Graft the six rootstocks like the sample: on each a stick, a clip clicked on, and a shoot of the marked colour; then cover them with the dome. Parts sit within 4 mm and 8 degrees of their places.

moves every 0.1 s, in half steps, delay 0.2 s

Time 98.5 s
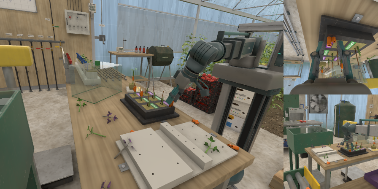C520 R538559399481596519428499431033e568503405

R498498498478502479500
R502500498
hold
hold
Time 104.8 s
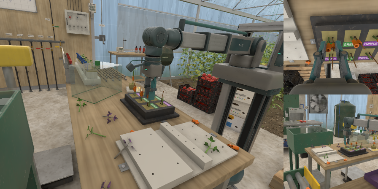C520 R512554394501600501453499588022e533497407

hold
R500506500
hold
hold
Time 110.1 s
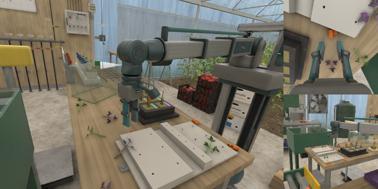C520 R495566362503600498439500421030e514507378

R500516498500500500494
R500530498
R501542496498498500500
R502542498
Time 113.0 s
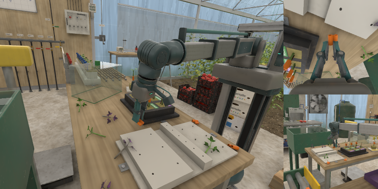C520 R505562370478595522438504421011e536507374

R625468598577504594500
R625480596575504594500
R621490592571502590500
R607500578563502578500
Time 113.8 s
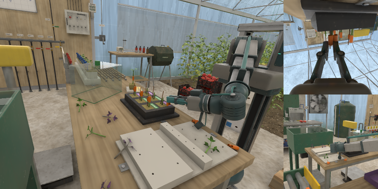C520 R539557397426513566433500426011e594542379

hold
hold
hold
R500500500
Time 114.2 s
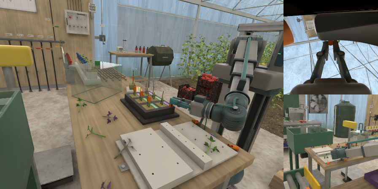C520 R541560398426506567433499426011e596547380

hold
R500500500500500500522
hold
hold
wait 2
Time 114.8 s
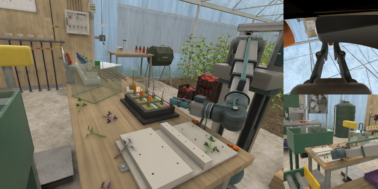C520 R541560398426506567433500426024e596547380

hold
R500500500497500496500
R498496502477500477500
R494494503453500454500
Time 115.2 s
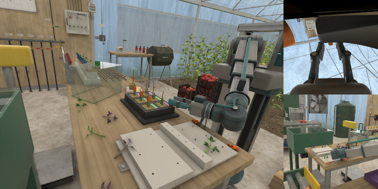C520 R541560398426506567433500426033e596547380

R493492505433502437500
R494492503424502428500
R494494499423502424500
R494496497421502423500
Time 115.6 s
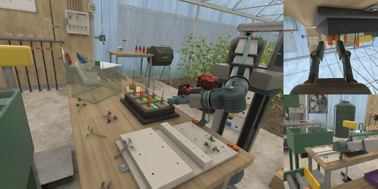C520 R540559399435546560431498427033e591527385

R494498497421504423500
R496500498421504423500
R494502497421504421500
R494504497427504426500
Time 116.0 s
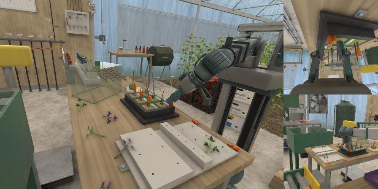C520 R539559399465588533429498430033e576507399

R494502497447504445500
R498500498468502468500
hold
hold
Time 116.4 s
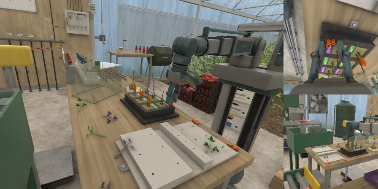C520 R538559399498600502427500432033e559501413

R500500500
hold
R500502500
R500510500500502500500
R500520500500504500500
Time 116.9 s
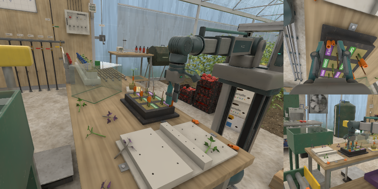C520 R538559399500600500427500432033e558501414

R500522500
R500518500500504500500
R500510500
hold
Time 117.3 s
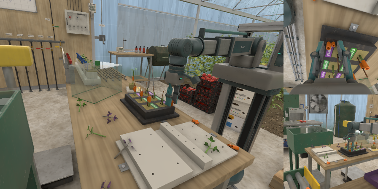C520 R538562399500600500426500433033e558504414

hold
R500500500500500500487
hold
hold
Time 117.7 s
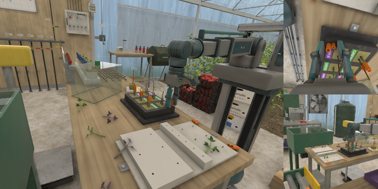C520 R538563399500600500425500433033e558504414

hold
hold
hold
R500500500500500500496
hold
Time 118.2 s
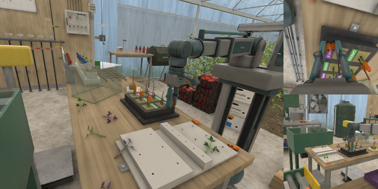C520 R538563399500600500425500433022e558504414

hold
R501474508500516498500
R502448518500536498500
R502428533501560496500
R498424544503578494500
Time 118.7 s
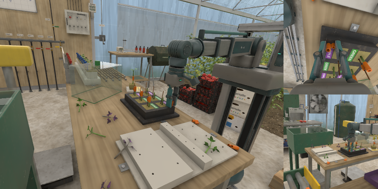C520 R538562399500600500424500435022e558504414

R487432553503592494500
R470442559503600494500
R451458566502604498500
R437472571502606500500
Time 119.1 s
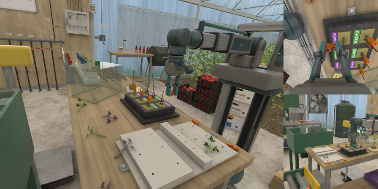C520 R537549406503600500404503474022e556492421

R424482573502608500500
R420486573502608502500
R420490573502608502500
R424492571504606502500
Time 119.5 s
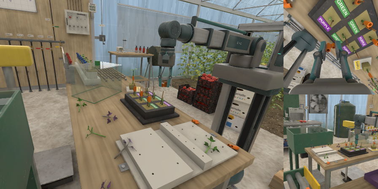C520 R527544417503600499405503531022e546489431

R431496568504600502500
R442500561504588502500
R460502541504562502500
hold
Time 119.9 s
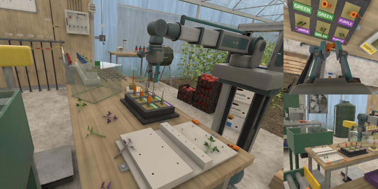C520 R516543427502600499432502574022e538488437

hold
hold
hold
hold
